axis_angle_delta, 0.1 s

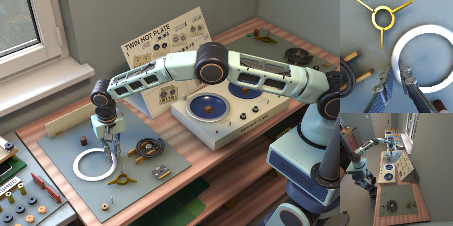R 515 468 29, 0 0 -100, 26 97 0, 15. Base. Camera -361 915 1085, 58 -47 -67, -64 -77 -1

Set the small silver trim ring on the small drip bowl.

position: 0.0 -0.1 1.2; rotation: 0.84 -0.53 0.11 0.1; gripper: 0.0
base: 0.0 0.0 0.0
